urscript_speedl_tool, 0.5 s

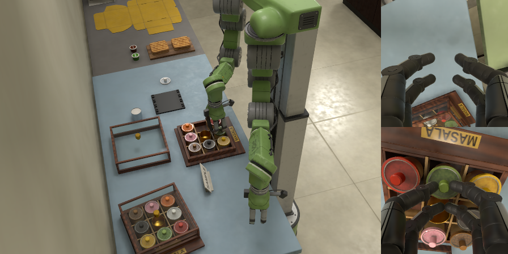R 26 1335 1337, 1 100 0, 44 -1 -90, 13, tips 18 -15 146, 18 14 146, -18 7 143, -18 -7 144. L 148 1251 825, 0 100 0, -11 0 -99, 28, tips 19 22 147, 18 -22 147, -18 -21 147, -18 21 147. Base. Camera 1408, -5 70 71, 100 7 0

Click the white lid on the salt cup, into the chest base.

speedl(in_tool([-0.001, 0.001, -0.005, 0.00, 0.00, 0.00]), a=5) # right
rq_move(199) # right
set_thumb([0.000, -0.012, 0.002]) # right
set_index([0.000, 0.017, 0.002]) # right
set_middle([0.000, 0.026, 0.007]) # right
set_ring([0.000, -0.027, 0.004]) # right
speedl(in_tool([0.000, 0.000, 0.000, 0.00, 0.00, 0.00]), a=5) # left
rq_move(199) # left
set_thumb([0.000, 0.000, 0.000]) # left
set_index([0.000, 0.000, 0.000]) # left
set_middle([0.000, 0.000, 0.000]) # left
set_ring([0.000, 0.000, 0.000]) # left
set_base([0.000, 0.000, 0.000])
